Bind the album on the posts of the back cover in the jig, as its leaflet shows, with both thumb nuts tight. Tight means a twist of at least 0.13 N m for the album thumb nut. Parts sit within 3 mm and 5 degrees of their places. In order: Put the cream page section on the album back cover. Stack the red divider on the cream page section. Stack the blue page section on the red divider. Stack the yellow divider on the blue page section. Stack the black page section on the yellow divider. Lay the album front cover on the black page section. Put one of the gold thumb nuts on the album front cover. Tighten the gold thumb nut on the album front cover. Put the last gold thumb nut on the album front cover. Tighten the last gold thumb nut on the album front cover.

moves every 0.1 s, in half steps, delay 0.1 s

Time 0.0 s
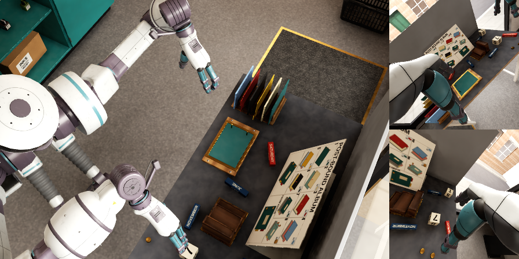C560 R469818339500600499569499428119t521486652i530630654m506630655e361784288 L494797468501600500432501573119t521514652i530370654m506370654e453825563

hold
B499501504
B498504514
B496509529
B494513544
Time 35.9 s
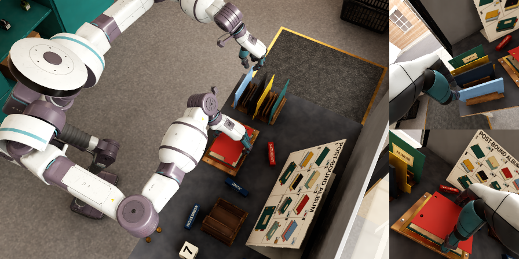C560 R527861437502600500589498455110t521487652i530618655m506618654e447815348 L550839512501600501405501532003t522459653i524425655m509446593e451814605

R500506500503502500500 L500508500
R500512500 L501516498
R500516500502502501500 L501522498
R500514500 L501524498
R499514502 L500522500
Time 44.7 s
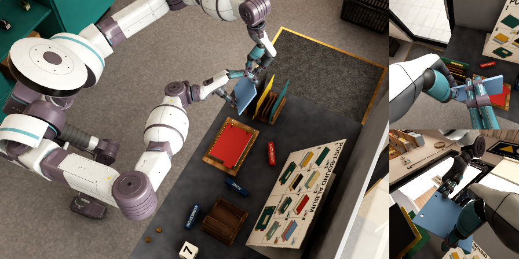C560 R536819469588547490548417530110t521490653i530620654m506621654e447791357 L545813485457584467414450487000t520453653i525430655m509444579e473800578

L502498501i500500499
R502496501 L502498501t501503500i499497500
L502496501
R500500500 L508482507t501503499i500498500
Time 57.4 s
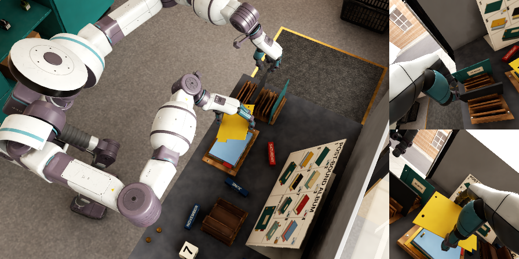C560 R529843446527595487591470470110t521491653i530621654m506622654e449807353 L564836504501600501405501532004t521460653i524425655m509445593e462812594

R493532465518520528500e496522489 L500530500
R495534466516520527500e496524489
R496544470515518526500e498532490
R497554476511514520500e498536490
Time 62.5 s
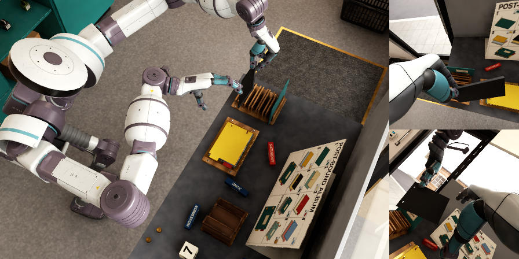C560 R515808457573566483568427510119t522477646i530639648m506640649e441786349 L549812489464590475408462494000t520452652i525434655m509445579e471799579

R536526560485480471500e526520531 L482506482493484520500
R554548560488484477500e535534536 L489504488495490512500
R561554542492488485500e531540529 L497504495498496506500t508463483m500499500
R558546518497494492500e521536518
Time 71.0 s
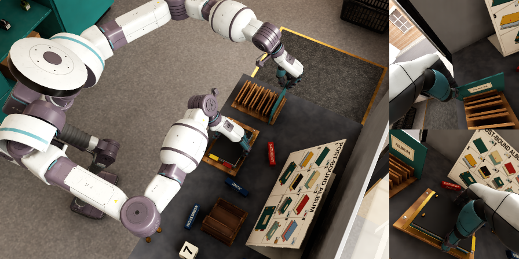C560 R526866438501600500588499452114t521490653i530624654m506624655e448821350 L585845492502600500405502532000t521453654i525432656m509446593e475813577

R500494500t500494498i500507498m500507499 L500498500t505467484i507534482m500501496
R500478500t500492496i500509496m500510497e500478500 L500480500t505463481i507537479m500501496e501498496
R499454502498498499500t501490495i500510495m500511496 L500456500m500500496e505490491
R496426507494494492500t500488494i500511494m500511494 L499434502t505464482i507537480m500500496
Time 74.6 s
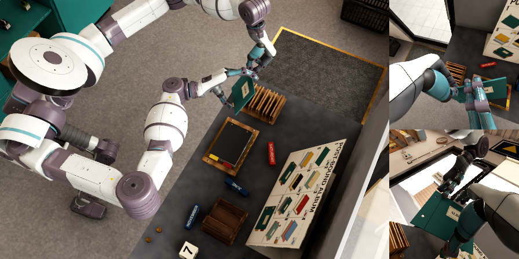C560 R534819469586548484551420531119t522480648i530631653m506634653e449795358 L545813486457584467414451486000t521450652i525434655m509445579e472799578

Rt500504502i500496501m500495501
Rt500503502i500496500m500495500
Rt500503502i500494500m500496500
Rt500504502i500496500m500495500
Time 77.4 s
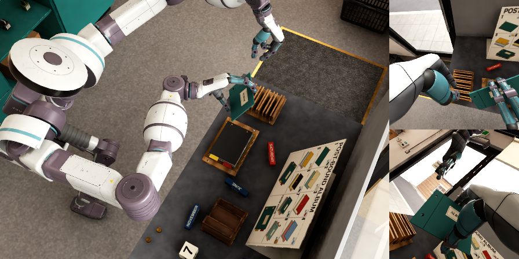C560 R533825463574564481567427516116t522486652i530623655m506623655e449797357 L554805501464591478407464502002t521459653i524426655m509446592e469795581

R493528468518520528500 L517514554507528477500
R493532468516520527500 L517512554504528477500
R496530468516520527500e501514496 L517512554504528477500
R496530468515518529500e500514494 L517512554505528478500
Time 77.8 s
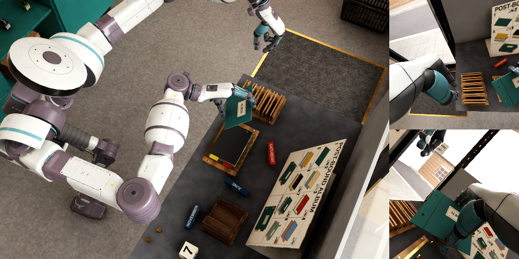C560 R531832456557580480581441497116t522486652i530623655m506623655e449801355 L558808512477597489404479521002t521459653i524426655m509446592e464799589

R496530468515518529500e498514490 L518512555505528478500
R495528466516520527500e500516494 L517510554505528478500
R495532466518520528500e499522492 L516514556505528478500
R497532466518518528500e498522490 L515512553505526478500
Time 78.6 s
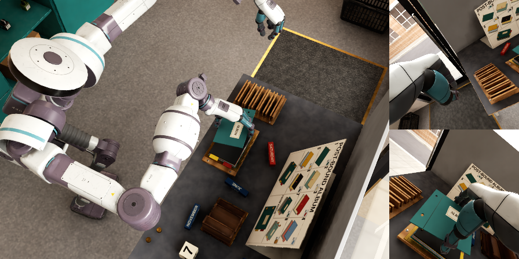C560 R528847443516598492591482464116t522487652i530623655m506623655e448811351 L565813531500600500413500550002t521459653i524426655m509446592e455806600

R498544469516516524500
R497554473511514520500e495530488 L500500500
R499554486505508512500e497524492
R500546494502502504500
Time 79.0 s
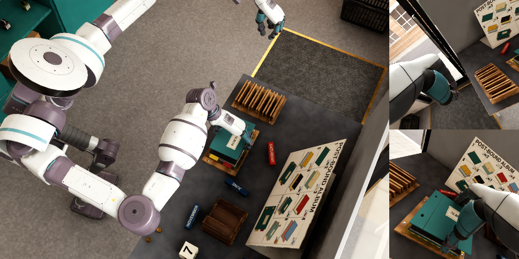C560 R527857437502600500589498455116t521487652i530623655m506623655e447817349 L565813531500600500413500550002t521459653i524426655m509446592e455806600

R499528502
hold
hold
hold
R500502500499502502500
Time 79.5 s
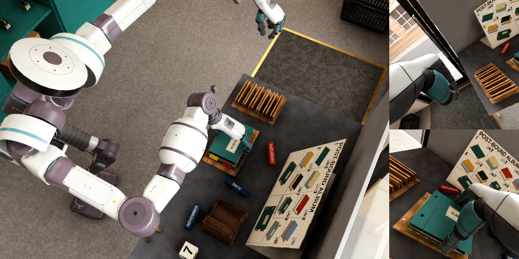C560 R527860438502600500589499455116t521487652i530623655m506623655e447819349 L565813531500600500413500550002t521459653i524426655m509446592e455806600

R502506501497502503500
R502508501497502503500
R500510500497502503500
R500512500t501512503m499496500
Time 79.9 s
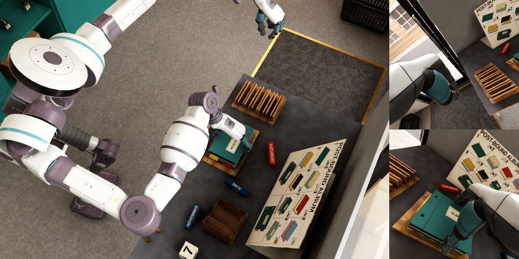C560 R527862438500600498588500453116t521487652i530623655m506623655e448820350 L565813531500600500413500550002t521459653i524426655m509446592e455806600

R500514500
R500514500
R500514500
R500510500
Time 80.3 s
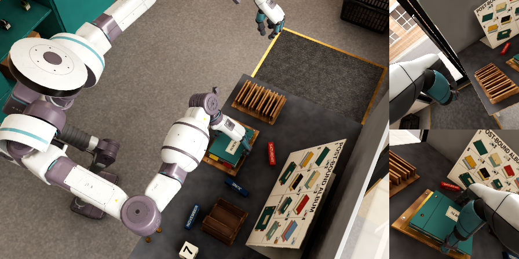C560 R527865438499600498588500453116t521487652i530623655m506623655e448821350 L565813531500600500413500550002t521459653i524426655m509446592e455806600

hold
hold
R500498500t500509502i500493501m500497500
Rt500503501i500498501m500499500
R500496500t500499500i500501500m500501500
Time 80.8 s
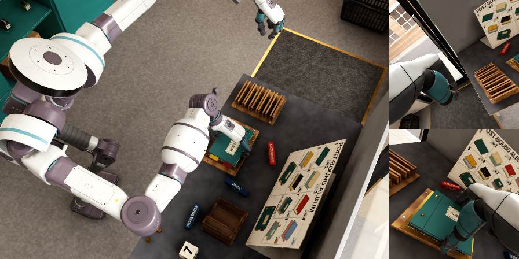C560 R527865438499600498588500453117t521486652i530623655m506623654e448822350 L565813531500600500413500550002t521459653i524426655m509446592e455806600

hold
R500496500i500501500m500501500
R500494500t500499499i500501500m500501500
R500482500t500495498i500503500m500503500
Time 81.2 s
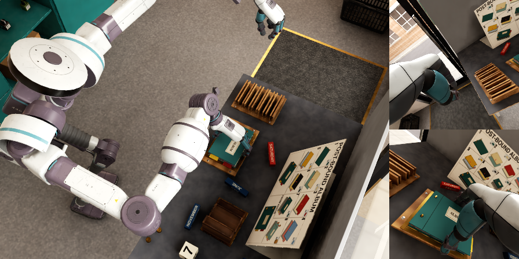C560 R527865438499600498588500453119t521485651i530625655m506624654e448821350 L565813531500600500413500550002t521459653i524426655m509446592e455806600

R500466500t500493496i500508497m500509499e498474499
R500444500t500491494i500512494m500514495
R500430500t501490493i500511494m500514493
R499436502t500494495i500510494
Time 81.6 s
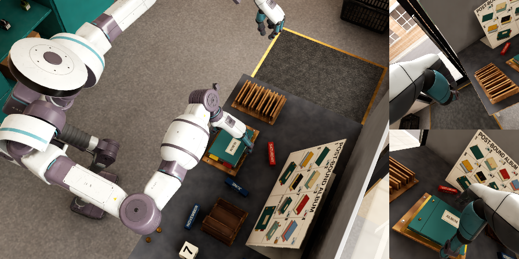C560 R527854438499600498588500453119t522474645i530632652m505638650e448815351 L565813531500600500413500550002t521459653i524426655m509446592e455806600

R500454500t500498499i500509494
R502478501t502501501
R502492501t500502501
hold
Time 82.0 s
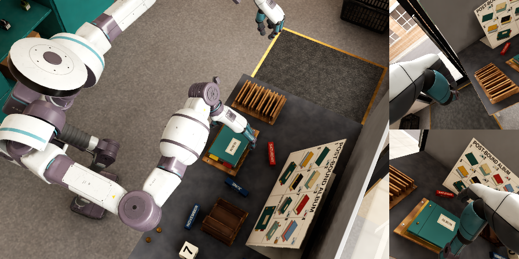C560 R527848438499600498588500453119t523474644i530641647m505642647e449813352 L565813531500600500413500550002t521459653i524426655m509446592e455806600

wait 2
Rt499501501i499499501m500492501
Rt501504504i496495504m500461499
Rt502509506i494491505m501431478
Rt500510506i493489505m502430456
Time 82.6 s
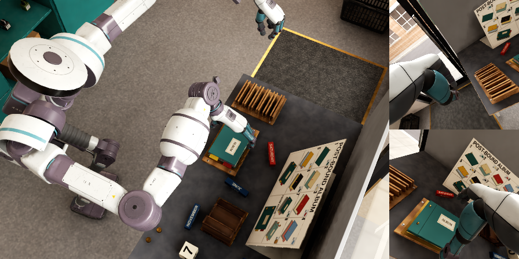C560 R527848438499600498588500453119t522477647i527639649m505614648e449813352 L565813531500600500413500550002t521459653i524426655m509446592e455806600

Rt499509504m503456449
Rt499504502m502483468
hold
hold
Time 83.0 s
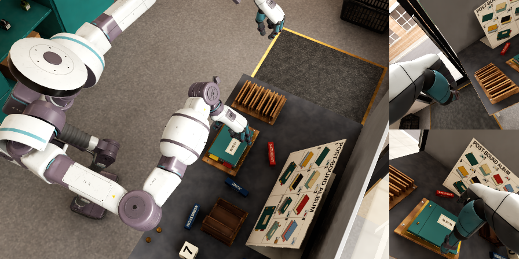C560 R527848438499600498588500453086t522486652i521630653m508555594e449813352 L565813531500600500413500550002t521459653i524426655m509446592e455806600

R490500487500496500500t500503501i500498501
R478500473500492500500t500506502i500495502e477498465
R463500455501488498500t500509501i500492502e460502439
R453498441503486500500t500510501i500491501e448506426
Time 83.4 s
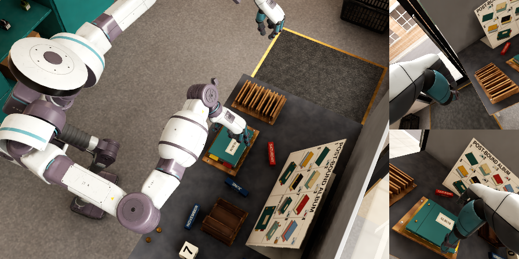C560 R524848434500600498590499456079t522490653i521626654m509554593e444813345 L565813531500600500413500550002t521459653i524426655m509446592e455806600

R445500432502484501500t499510500i500491500e437510417
R442500429502482501500t499510500i500491500e430512416
R442504429502480501500t500510500i500490500e426512420
R442502429502482501500t500510499i500490499
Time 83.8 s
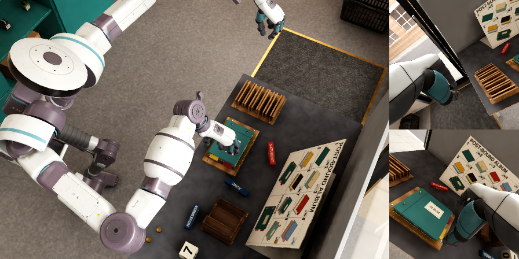C560 R512848421501600499595499468060t521504654i521613655m509554593e430815328 L565813531500600500413500550002t521459653i524426655m509446592e455806600

R442500429502482501500t500509496i500489494
R442500429502482501500t501509490i501490488
R442502429502482501500t502510484i502491484e410510436
R442502429502482501500t502508486i503492487e403504438
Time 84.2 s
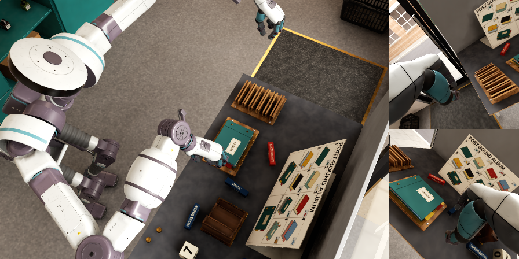C560 R501848406501600499598499481038t522517647i522597645m509554593e413818313 L565813531500600500413500550002t521459653i524426655m509446592e455806600

R442502429502480501500t501507490i502491493
R442504429502480501500t500507495i501491498
R442506429502480501500t500509498i501494500
R442506429502482501500t500501501i500499500
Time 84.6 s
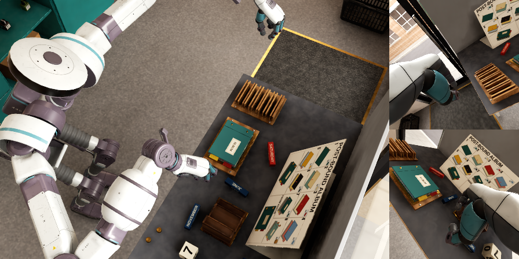C560 R489849392501600499600499495022t524527634i525586635m509554593e391821301 L565813531500600500413500550002t521459653i524426655m509446592e455806600

R444510431502480501500t501499499i501498499m500500498
R444512431502480501500t500496499m500500499e389506470
R444516431502478501500t500501499i500498500e386504476
R444520431502478501500t500504500m500500501e382504481
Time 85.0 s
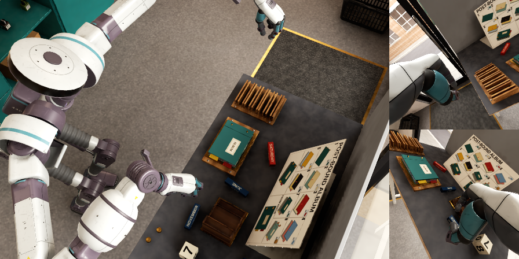C560 R477851377501600500600499509021t524527633i526583635m509554592e368822294 L565813531500600500413500550002t521459653i524426655m509446592e455806600

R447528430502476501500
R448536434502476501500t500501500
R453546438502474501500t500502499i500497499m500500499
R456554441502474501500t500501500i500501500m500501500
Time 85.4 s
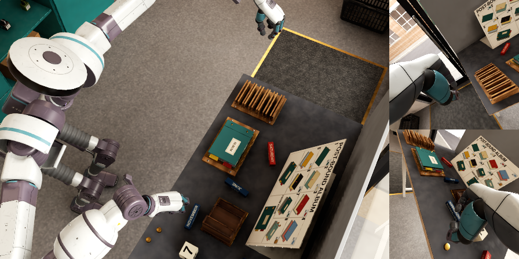C560 R466858363500600500596500526017t524531633i526583635m509554593e345824293 L565812531500600500413500550002t521459653i524426655m509446592e455805600

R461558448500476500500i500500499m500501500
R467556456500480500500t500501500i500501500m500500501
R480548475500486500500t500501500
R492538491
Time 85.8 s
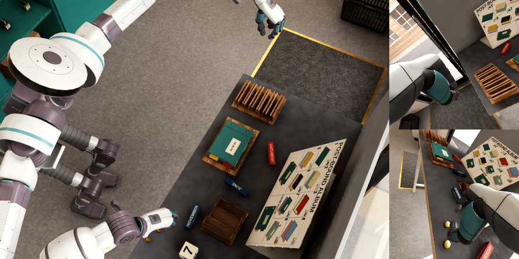C560 R458869353501600500591499542016t524533633i526583635m509555593e332824293 L565812531500600500413500550002t521459653i524426655m509446592e455805600

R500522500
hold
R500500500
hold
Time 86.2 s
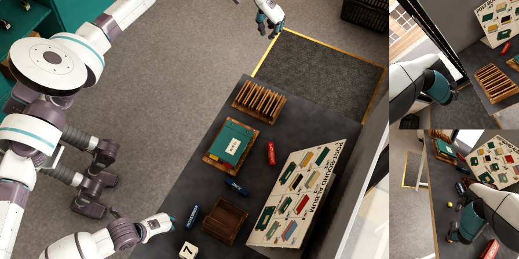C560 R458873353500600500590500543015t524533633i526583635m509554593e332824293 L565813531500600500413500550002t521459653i524426655m509446592e455805600

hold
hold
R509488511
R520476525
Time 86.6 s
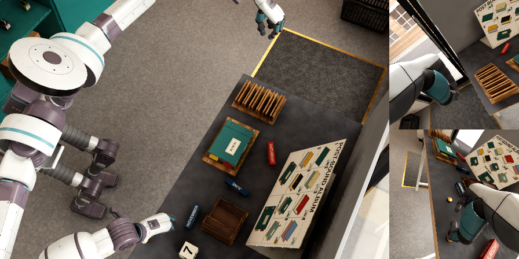C560 R458873353500600500590500543015t524533633i526583635m509554593e333824293 L565813531500600500413500550002t521459653i524426655m509446592e455805600

R537478545
R549492560e580508495
R540512548
R522524527499500502500
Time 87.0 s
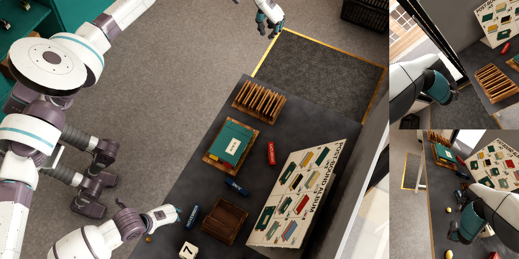C560 R466870363500600500590500543015t524533633i526583635m509554593e346826293 L565813531500600500413500550002t521459653i524426655m509446592e455806600

R505522510
R500508503
hold
hold
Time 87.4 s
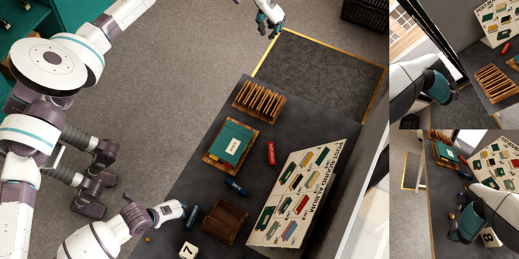C560 R467873365500600500590500543015t524533633i526583635m509554593e348827293 L565812531500600500413500550002t521459653i524426655m509446592e455805600

L502502501
R503504503
R505506504
R508506507
